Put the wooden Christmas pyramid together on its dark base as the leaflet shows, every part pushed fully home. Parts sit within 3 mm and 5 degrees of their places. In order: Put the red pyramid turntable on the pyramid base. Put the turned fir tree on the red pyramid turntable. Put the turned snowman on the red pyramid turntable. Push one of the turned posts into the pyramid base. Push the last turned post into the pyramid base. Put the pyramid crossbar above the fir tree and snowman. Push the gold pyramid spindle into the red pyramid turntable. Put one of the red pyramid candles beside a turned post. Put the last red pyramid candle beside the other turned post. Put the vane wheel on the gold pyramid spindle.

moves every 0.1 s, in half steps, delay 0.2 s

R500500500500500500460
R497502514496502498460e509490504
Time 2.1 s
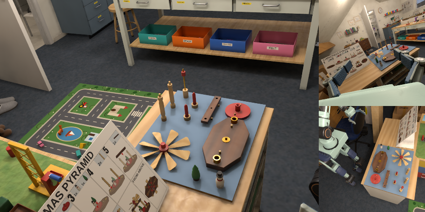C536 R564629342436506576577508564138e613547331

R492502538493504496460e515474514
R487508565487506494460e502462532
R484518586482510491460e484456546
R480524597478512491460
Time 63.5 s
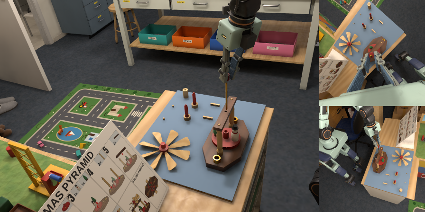C536 R538619439487597520587502549017e605525364

R498506499
R497510501
R499512502
R500514500
R500516500
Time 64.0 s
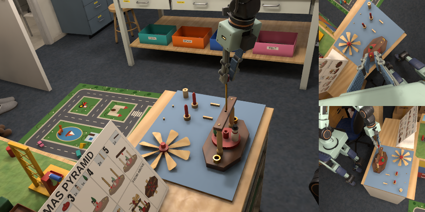C536 R538620439487597520587502549017e604525364

R500516500
hold
R500502500
hold
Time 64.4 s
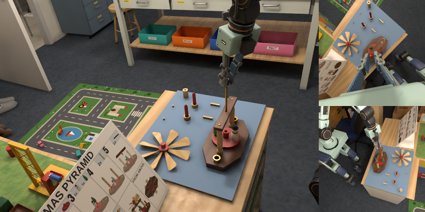C536 R538624440487597520587502549017e603526364

hold
R500522500
R500546500
R500564500
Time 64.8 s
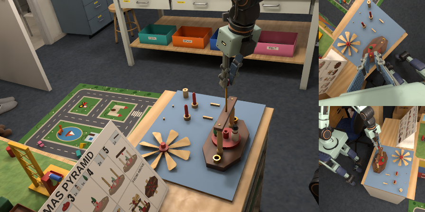C536 R538625440486597520587502549017e603526364

R500570500
R502562501
R501548498
R501536498
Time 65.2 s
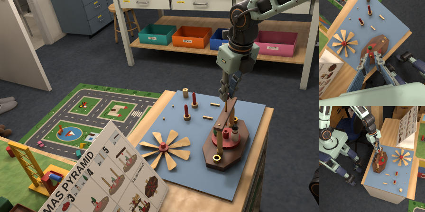C536 R538639440487597520587502549017e597529365

R500530500
R500528500
R503526499
R501516498
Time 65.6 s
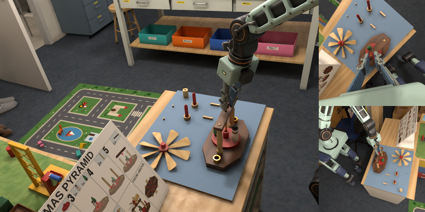C536 R538647440486597520587502549017e593531366

hold
hold
R500504500498500499517
R500502500
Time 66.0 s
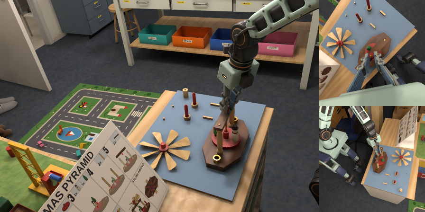C536 R538649440486597521587502549017e591532367

R500500500500500500500
hold
hold
hold
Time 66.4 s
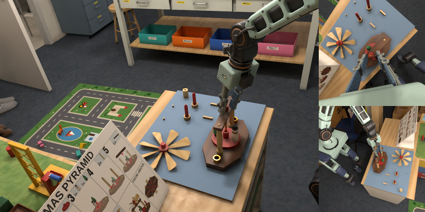C536 R538649440486597521587502549034e591532367

hold
hold
R500470500
R496446504
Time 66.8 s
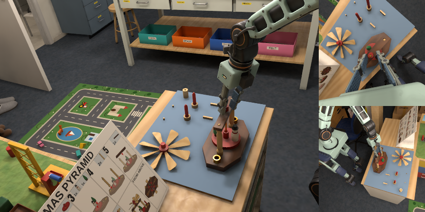C536 R538649440486597521587502549034e591532367

R479460528504492502500
R458492553509484504500
R444514571510482507500
R443524574509480509500
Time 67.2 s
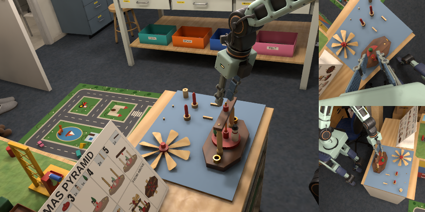C536 R535642444484596522585502553034e593530367

R442532576511478510500
R443534574511480510500
R444538572511480510500
R446542571511480510500
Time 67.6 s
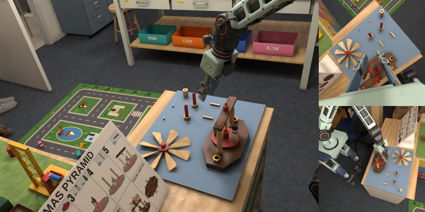C536 R523648460476594526576502565034e583533380

R448546568511480510500
R451552563510482507500
R466552546508488506500
R479546528504492504500
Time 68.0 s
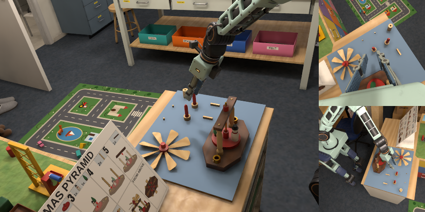C536 R511657475467590528565500576034e575539397

R489528513503496504500
R496516503
hold
R500502500
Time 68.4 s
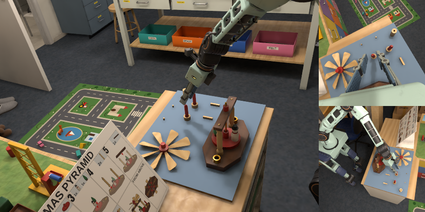C536 R507666481463588529561499579034e571545407

hold
hold
hold
R500516500
R500536500
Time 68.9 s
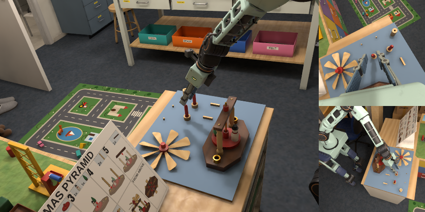C536 R507667481463588529561500579034e571545408

R502548501
R500550500
R500540500
R500528500e502508532
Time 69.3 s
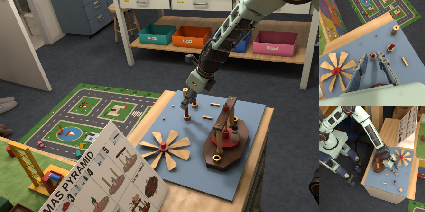C536 R507673481463588529561499579034e569548412

R500514500
hold
hold
R500498500500500500466
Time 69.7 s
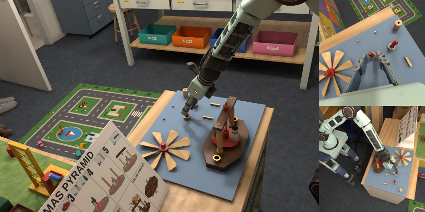C536 R507680481463588529561499579034e569550418

hold
hold
hold
hold
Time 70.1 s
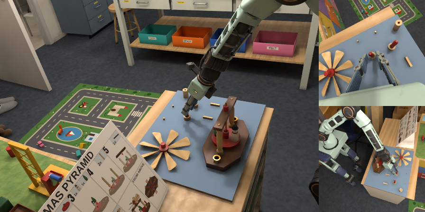C536 R507680481463588529561499579026e569550418

hold
hold
hold
R500474500
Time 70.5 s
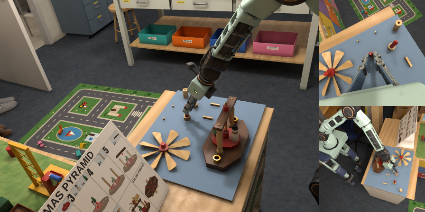C536 R507680481463588529561499579013e569550418

R500446496
R505432476500506500500
R512430454500512500500
R517432435500518500500
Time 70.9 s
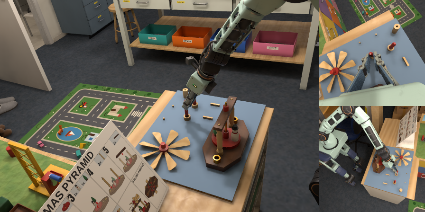C536 R507672480463588529561500579013e570547414

R519436422499520497500
R520442416501522498500
R522444412501524498500
R523448411501526498500
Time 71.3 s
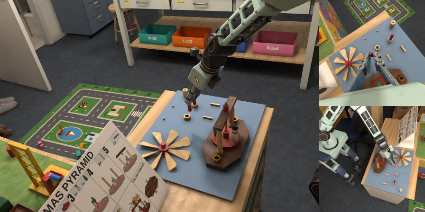C536 R511657465467588533571500570013e575540392

R522452408501526498500
R523456406501528498500
R523460404501528498500
R524468403501530498500
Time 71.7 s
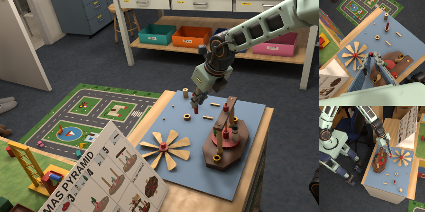C536 R515645445473588539583501555013e583541363

R527476402499532497500
R527494402499534497500
R526518408501534498500
R522556430501532498500
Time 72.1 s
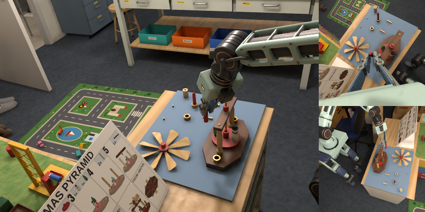C536 R521638424483588544594501535013e594551339

R518586460499526497500
R508600493498516499500
R504596513497508501500
R502574519
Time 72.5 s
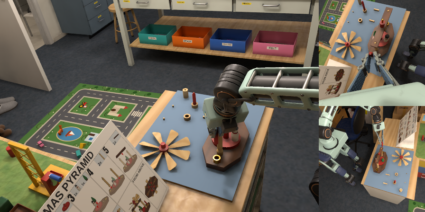C536 R525651411494588547599499514013e598566327

R499550515500500500500
R500530509
R499516502
R500504500
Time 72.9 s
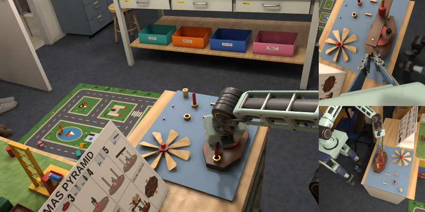C536 R525666415495588547599499511013e591574328

hold
hold
R500500500
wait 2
R499504502
R499510502
R499512502
